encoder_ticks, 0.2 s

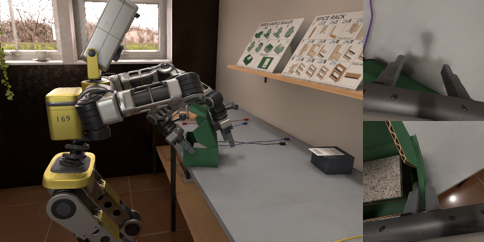R joints 105 4 -119 120 57 -92 139, 406 -35 72, 68 -21 -71, -30 -95 0, 9. L joints 104 5 -119 69 93 -60 -115, 589 15 82, 38 1 -93, 0 -100 -1, 70. Torso joints 348. Base. Camera 141 -1064 511, 20 94 -28, 98 -21 1
3241,2096,698,3418,2693,1006,3629,9,3231,2106,696,2831,3102,1367,740,70,348,0,0,2048

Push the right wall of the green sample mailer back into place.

3258,2143,677,3440,2662,1046,3590,0,3223,2102,704,2807,3121,1351,712,70,347,0,0,2048
